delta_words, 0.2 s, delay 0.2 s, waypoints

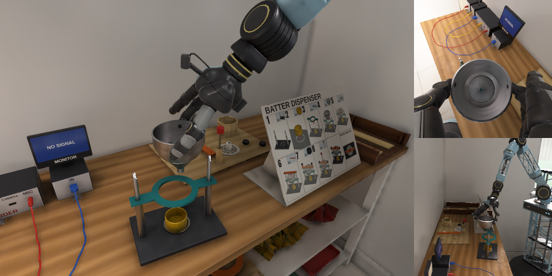R -54 262 506, -62 79 0, -2 -1 100, 111, tips 0 -71 176, 30 102 174, 0 64 178, -30 97 176. Camera 520, 1 47 88, 100 -2 0

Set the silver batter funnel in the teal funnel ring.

R left 8 down 33 near 40 ccw 7 tipleft 1 close 14t500521501i500508495m500470498r500501500
